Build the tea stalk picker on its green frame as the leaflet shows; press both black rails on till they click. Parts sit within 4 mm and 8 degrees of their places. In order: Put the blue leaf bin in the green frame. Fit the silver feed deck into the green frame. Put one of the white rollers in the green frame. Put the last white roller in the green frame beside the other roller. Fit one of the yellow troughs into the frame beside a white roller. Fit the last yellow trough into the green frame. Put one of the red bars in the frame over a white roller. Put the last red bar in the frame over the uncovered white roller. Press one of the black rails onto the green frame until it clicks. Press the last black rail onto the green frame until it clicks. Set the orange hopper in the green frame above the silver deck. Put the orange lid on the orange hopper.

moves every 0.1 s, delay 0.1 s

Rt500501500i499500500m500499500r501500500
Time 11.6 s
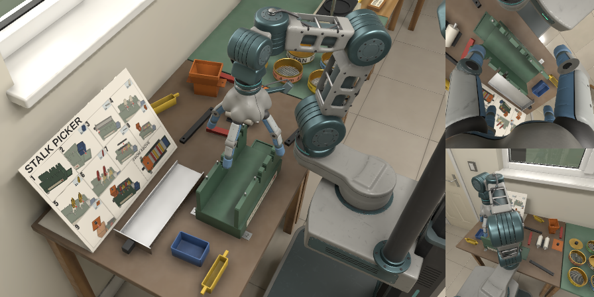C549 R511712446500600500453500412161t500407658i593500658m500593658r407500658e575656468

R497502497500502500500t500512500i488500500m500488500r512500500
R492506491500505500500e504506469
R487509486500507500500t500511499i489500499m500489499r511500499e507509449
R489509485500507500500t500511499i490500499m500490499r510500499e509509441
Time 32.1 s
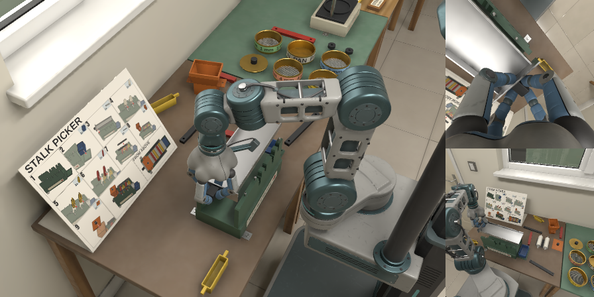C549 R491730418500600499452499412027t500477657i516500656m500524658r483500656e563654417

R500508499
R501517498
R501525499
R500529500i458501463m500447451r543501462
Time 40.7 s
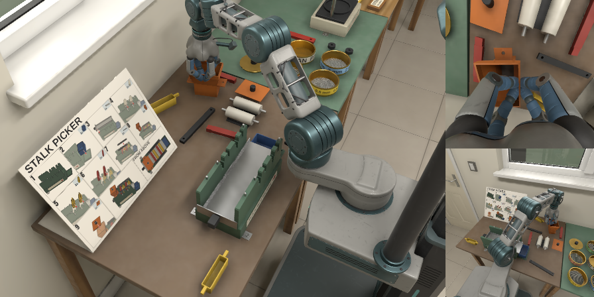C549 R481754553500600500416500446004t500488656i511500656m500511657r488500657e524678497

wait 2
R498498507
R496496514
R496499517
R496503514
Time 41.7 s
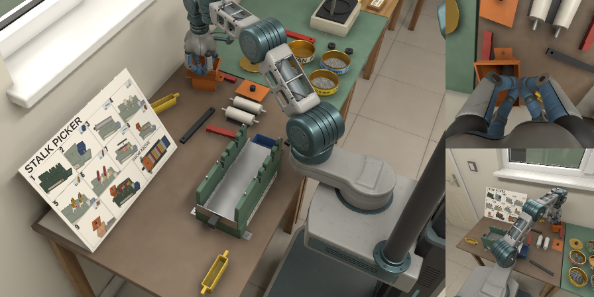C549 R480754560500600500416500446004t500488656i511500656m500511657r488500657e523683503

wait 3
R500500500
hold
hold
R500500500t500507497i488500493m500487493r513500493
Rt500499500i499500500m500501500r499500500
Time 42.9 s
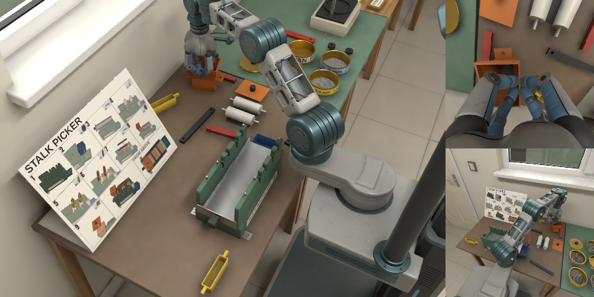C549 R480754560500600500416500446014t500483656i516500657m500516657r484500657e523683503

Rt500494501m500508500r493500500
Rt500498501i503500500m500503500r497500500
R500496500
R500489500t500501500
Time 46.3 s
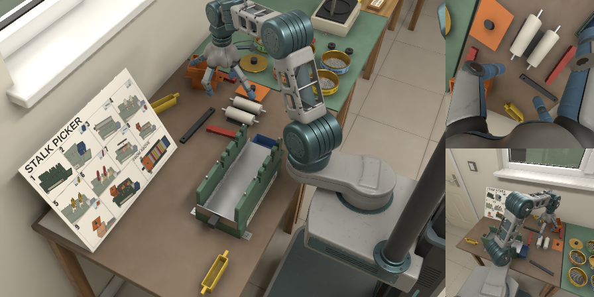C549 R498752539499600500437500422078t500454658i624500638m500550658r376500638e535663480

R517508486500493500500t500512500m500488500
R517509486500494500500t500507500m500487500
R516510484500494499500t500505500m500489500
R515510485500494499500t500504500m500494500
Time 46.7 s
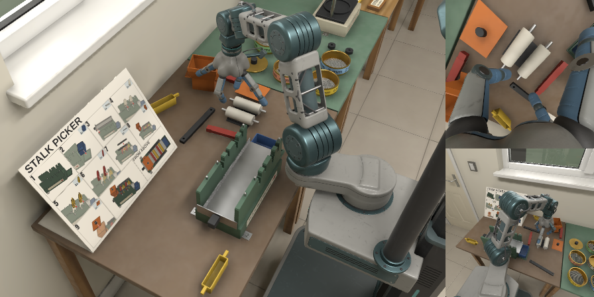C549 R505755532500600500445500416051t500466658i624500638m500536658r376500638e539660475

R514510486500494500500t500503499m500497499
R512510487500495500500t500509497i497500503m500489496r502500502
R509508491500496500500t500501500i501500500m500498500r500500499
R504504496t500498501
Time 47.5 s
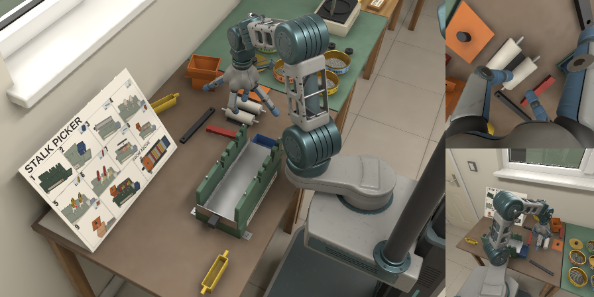C549 R511760526500600500454500411042t500469657i624500638m500530658r376500638e541659471

R502514500500501500500
R501517501
R501515501
R500513500
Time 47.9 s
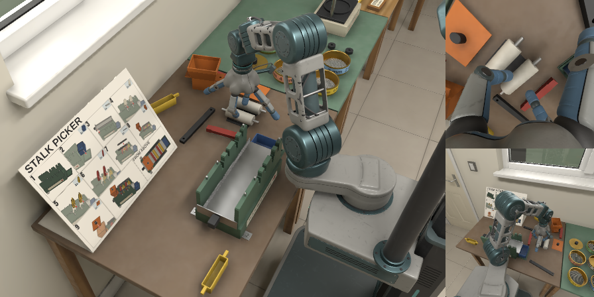C549 R512766526500600500453500412042t500469657i624500638m500530658r376500638e540660474

R500513500
R500513500
R500512500
hold
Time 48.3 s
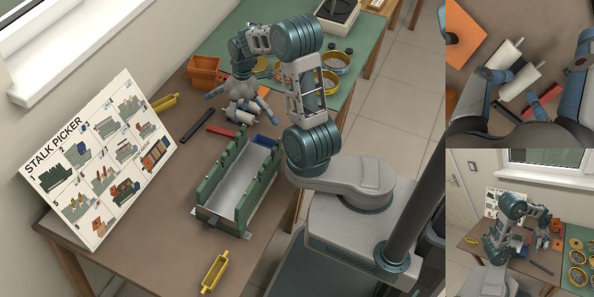C549 R512772526500600500453500412041t500470657i624500638m500530658r376500638e538662476

hold
R501501501
Rt500503501m500495500
Rt500503501
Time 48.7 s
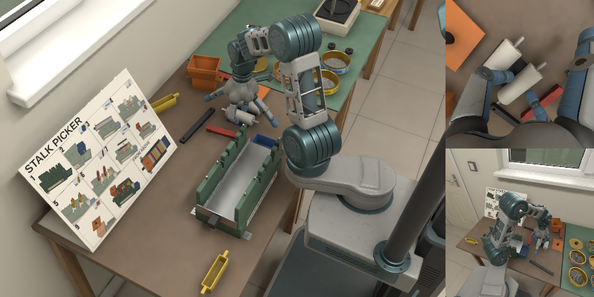C549 R512773526500600501453500412040t500471657i624500638m500530658r376500638e538662476

Rt500504501m500494500
Rt500502500m500494500
Rt500505498i499500501m500492497r501500501
Rt500514493i495500505m500478489r504500504
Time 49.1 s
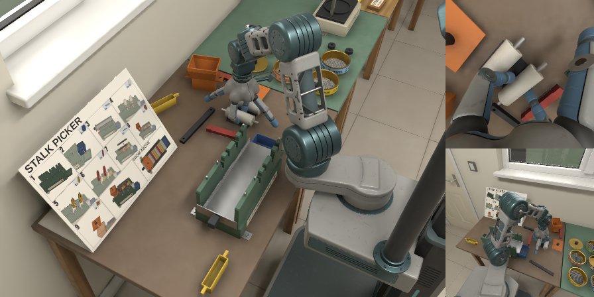C549 R512773526500600501453500412033t500474658i624500638m500526658r376500638e538662476

Rt500522487i493500506m500467479r507500506
Rt500523487i493500506m500465477r507500506
Rt500523488i493500505m500464477r507500505
Ri493500505r507500505
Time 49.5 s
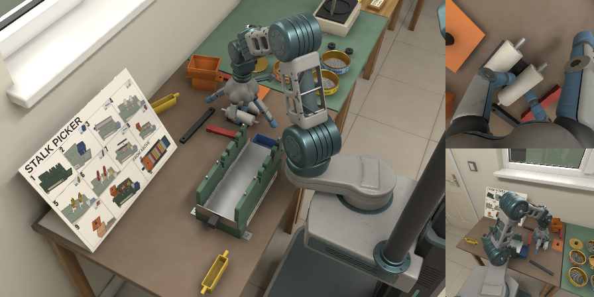C549 R512773526500600500453500412029t500477656i617500644m500525658r382500644e538662477

Ri493500505r507500505
Ri493500505r507500505
Ri493500505r507500505
R500498500i493500504r507500504
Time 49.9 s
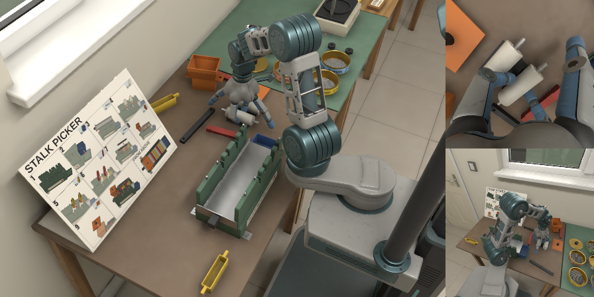C549 R512773526500600500453500412029t500477656i609500650m500524658r391500650e538662477

R500490500
R500480499
R500468496i496500502r504500502
R501460491i496500502r505500502
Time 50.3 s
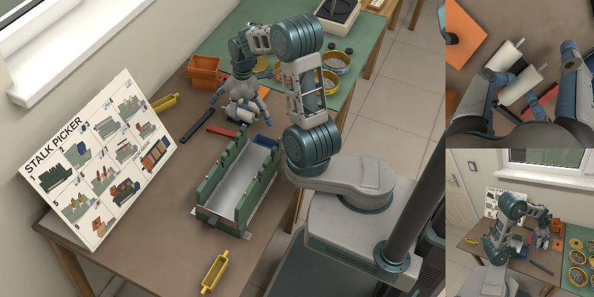C549 R512767526500600500453500412029t500477656i603500653m500524658r397500653e540659472

R503457482
R505459474i497500501m500463476r504500502
R506463467
R506467462
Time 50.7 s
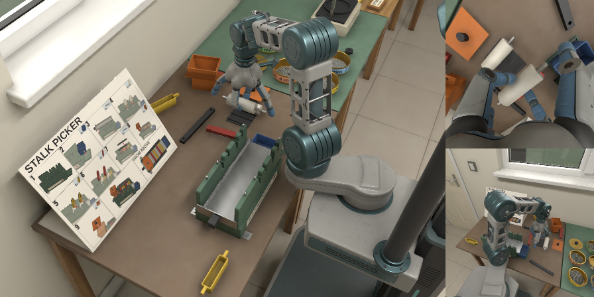C549 R513749517499600501453501412029t500477656i599500655m500524658r402500655e547655457

R507471458499501499500
R507474456499502499500
R506476455499503499500e516501457
R506479454499503500500e516502458
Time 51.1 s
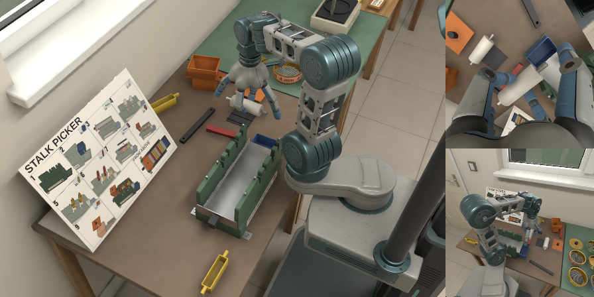C549 R516737499500600501451501413029t500477656i598500655m500524658r403500656e555654438

R505485452499502500500
R505492451
R504501452499499499500
R503507456499497499500
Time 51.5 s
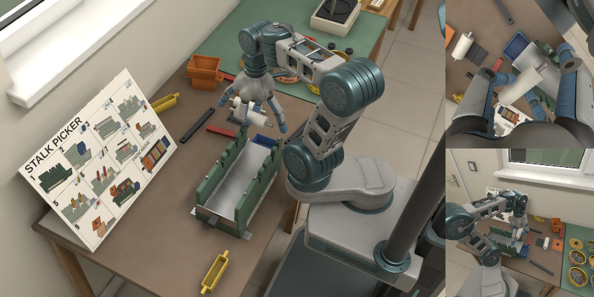C549 R518732479499600501449500414029t500477656i598500655m500524658r403500656e564656421

R501512470499497500500
R501513485499498500500
R500509495
hold
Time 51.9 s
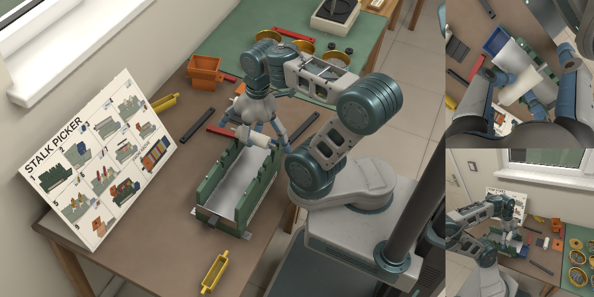C549 R518737468500600500452500412029t500477656i598500655m500524658r403500656e568657417

hold
hold
R501509502500499500500
R502519502
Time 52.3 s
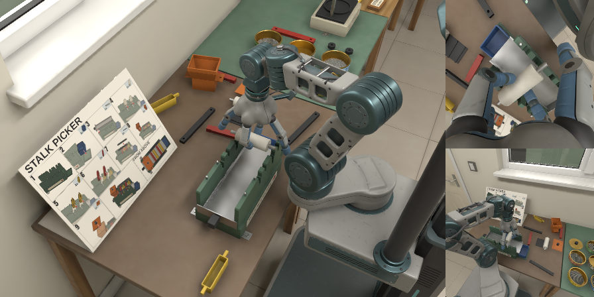C549 R518739468500600500453500412029t500477656i598500655m500524658r403500656e567657418

R501525502
R501527501e488495503
R500522500e488495501
R500515499e492497501
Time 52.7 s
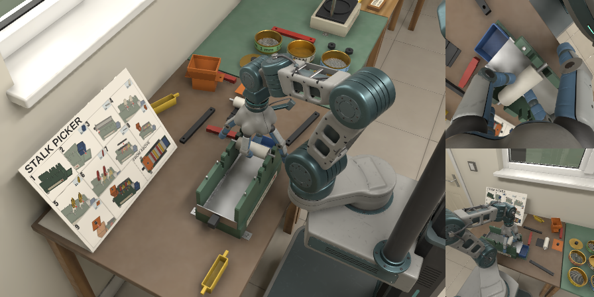C549 R519750468500600499453500412029t500477656i598500655m500524658r403500656e563656420

R500510500e495498501
R501508500e496498501
R500505500
hold
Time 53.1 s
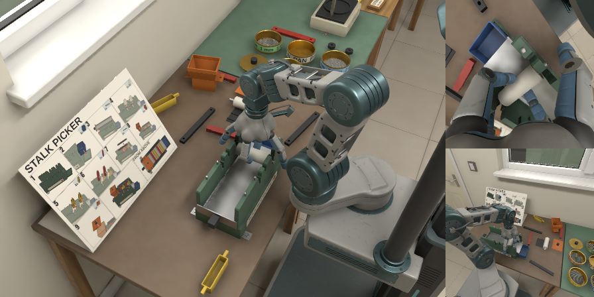C549 R519753468500600500453500412029t500477656i598500655m500524658r403500656e561655420

R500500500
R500500500
Rt500517492i499500500m500471483
Rt500506498i499500500m500489496
Rt500499500i501500500m500501500
Rt500497500i501500500m500503500
Rt500495500m500505500
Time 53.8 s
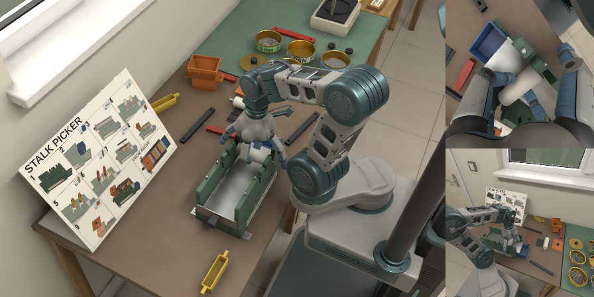C549 R519753468500600500453500412033t500474657i598500655m500527658r403500656e561655420

Rt500491500i512500493m500508499r487500493
Ri517500490r485500491
Rt500496501i518500489m500504500r485500491
R500499500i515500489m500501500r486500490
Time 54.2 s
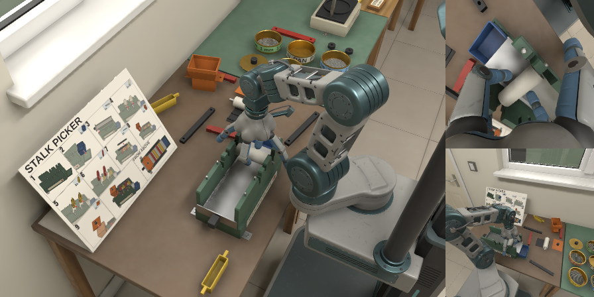C549 R519753468500600500453500412049t500466657i613500647m500534657r390500649e561655420

R500490500i510500492r488500491
R500480501i506500494r490500492e503501490
R502474505e502500491
R504475512500501500500i502500498
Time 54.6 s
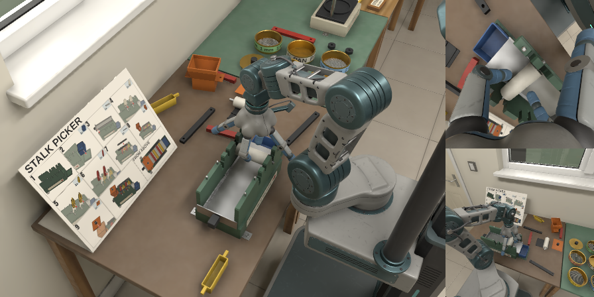C549 R519746469500600500453500412049t500466658i623500639m500534657r377500639e562655417

R508481529500503500500
R511488543500504500500t500499500m500501500
R511493551500503499500
R510497554500502499500
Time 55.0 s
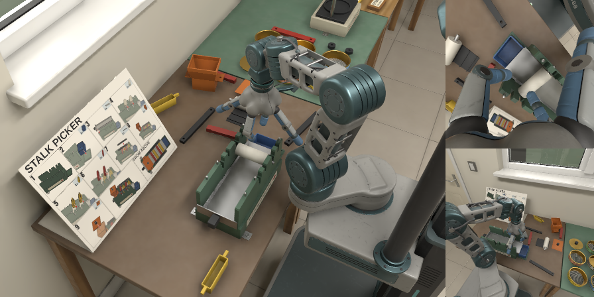C549 R523740485500600500449500414050t500466658i624500638m500535657r377500639e557654425

R505503554
R501509553501499500500
R496516551501497500500
R493521550501497501500
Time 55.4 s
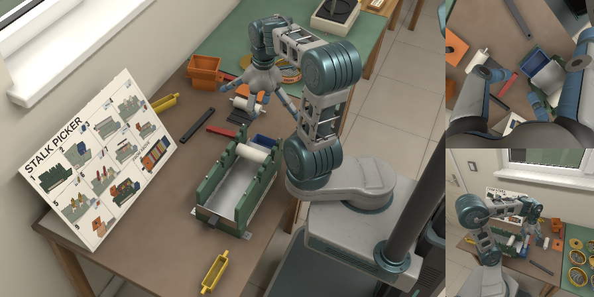C549 R524743508501600500450500413051t500465658i624500638m500535658r376500639e550654445

R491524549
R490525548501499500500
R490525546501498500500
R490525542
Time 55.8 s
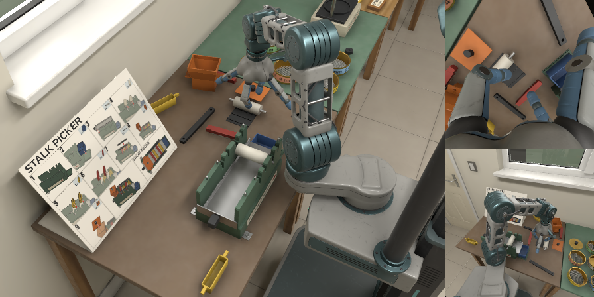C549 R521754528501600499452500412051t500465658i624500638m500535658r376500639e544658468

R493521532
R495515521e493512520
R496507510501500501500
R498502503
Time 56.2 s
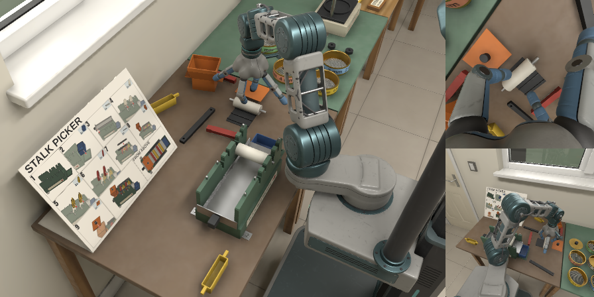C549 R518760539500600499453500412051t500465658i624500638m500535658r376500639e541663479

hold
hold
R500508499
R500516499
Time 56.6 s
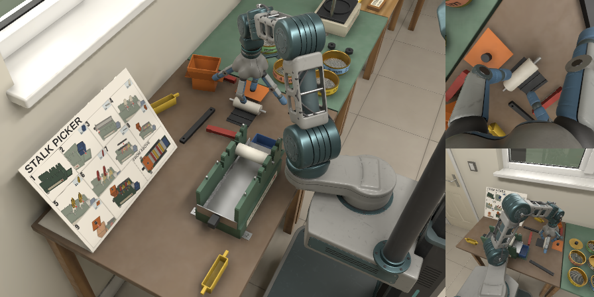C549 R518761539500600500453500412051t500465658i624500638m500535658r376500639e541663479

R500521499
R500521499
R500519499
R501517500
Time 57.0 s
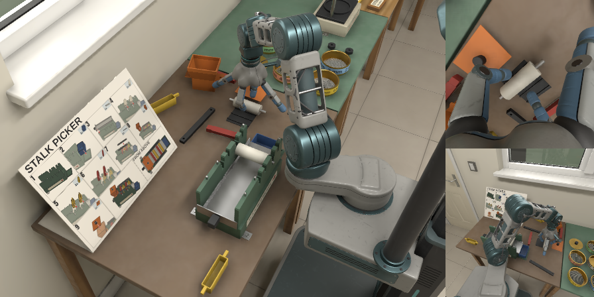C549 R518770538500600500453500412051t500465658i624500638m500535658r376500639e540665482

R500510500
R500503500
hold
Rt500506500m500494500
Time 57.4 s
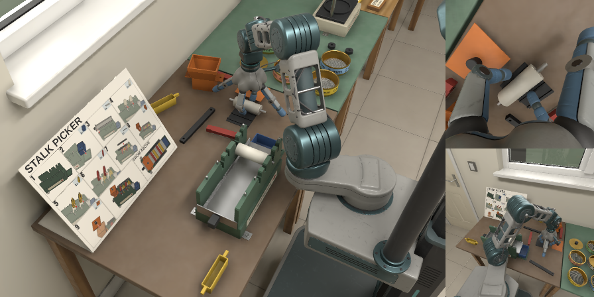C549 R518773538500600500453500412051t500465658i624500638m500535658r376500639e539666483

Rt500513500m500488500
Rt500513500m500488500
Rt500503499m500495499
Rt500509495i498500502m500485493r502500502
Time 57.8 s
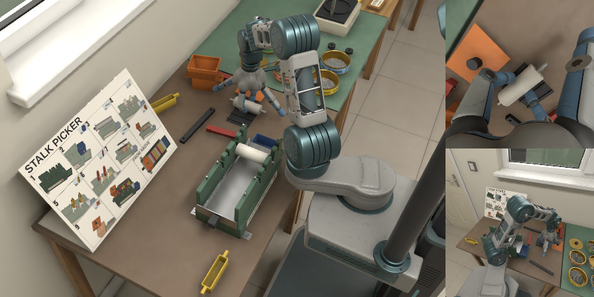C549 R518773538500600500453500412033t500475658i624500638m500527658r376500639e539666483

Rt500518490i495500504m500472484r505500504
Rt500523487i493500506m500465478r507500506
Ri493500506m500466479r507500506
Rt500523488i493500505m500466479r507500505
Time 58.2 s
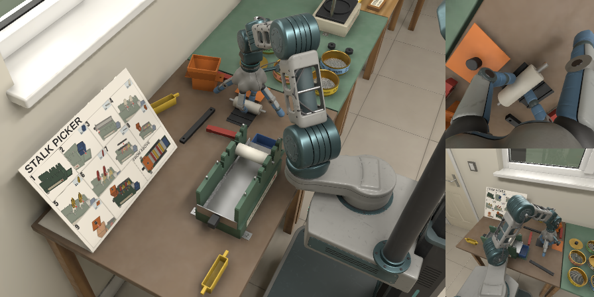C549 R518773538500600500453500412029t500477656i618500644m500525657r383500644e539666483

Ri493500505r507500505
Rt500522489i493500505r507500505
R500498500i493500505r507500505
R500489500i493500505r507500505
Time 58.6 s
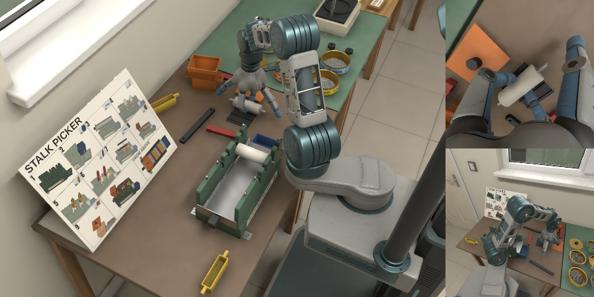C549 R518773538500600500453500412029t500477656i610500650m500525657r391500650e539666483

R500478499
R500467492i498500501r501500500
R500460484i502500498r497500498
R499460472500501500500
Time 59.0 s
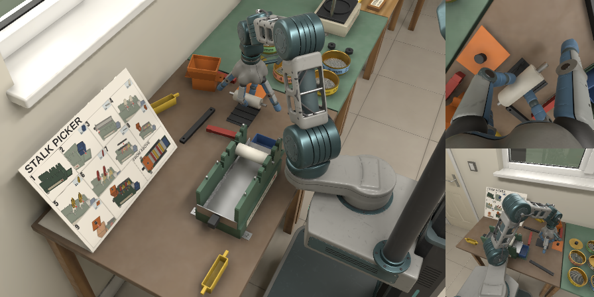C549 R518760535500600501453500412029t500477656i605500652m500525657r394500652e542661475

R498464463i499500501m500465478r502500501
R497468457i494500503r502500501
R498472454
R498474453499501499500i499500500r502500501
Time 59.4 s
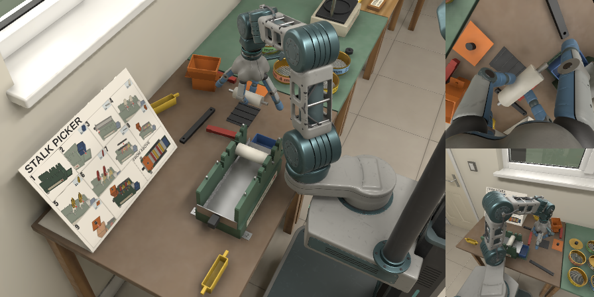C549 R517746518499600501452501412029t500477656i602500654m500525657r395500652e546656456

R497475452i498500501r503500501
R496476452i496500502r503500502
R496478451499501500500i496500502r503500502
R496481450r504500502
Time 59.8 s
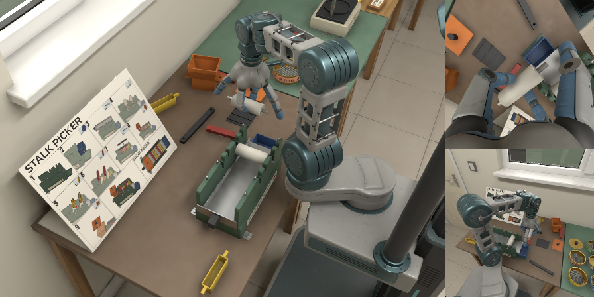C549 R516736497500600501450501413029t500477656i599500655m500525657r398500654e553654437

R495484449i498500501r501500500e515500462
R494488448
R493493447r501500500
R492499448499499500500r503500501
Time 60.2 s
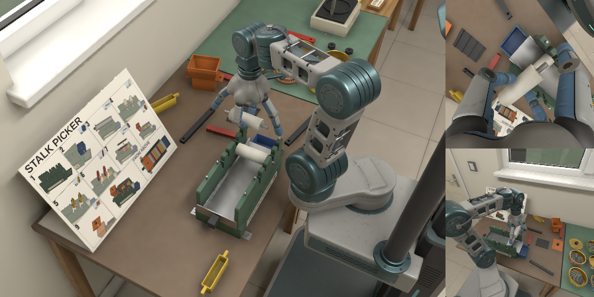C549 R513731475500600501450501413029t500477656i598500656m500525657r399500654e560655421

R492503448
R492507449499498500500
R492510454
R494513469
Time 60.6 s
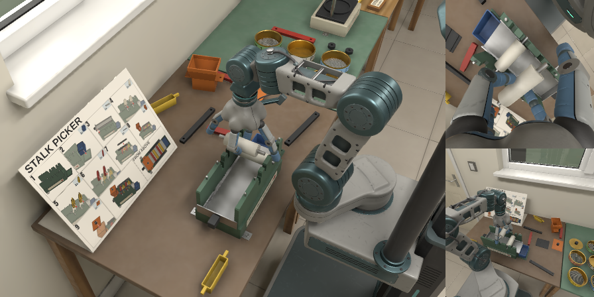C549 R509734454500600500452500412029t500477656i597500656m500525657r402500656e568655414

R496513483500499500500
R499508494
R500502499
R500500500
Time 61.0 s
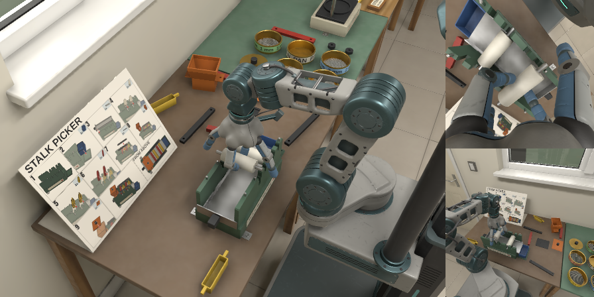C549 R508737449500600501453501412029t500477656i597500656m500525657r402500656e569655413

R500500500499500500500
hold
R500499501
R500501501
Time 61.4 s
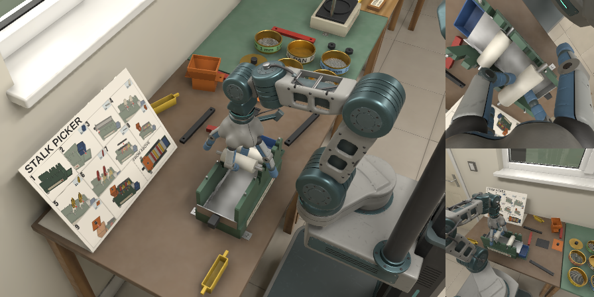C549 R508737449500600500453500412029t500477656i597500656m500525657r402500656e569655414

R500509501
R501518502
R501525501
R501527500
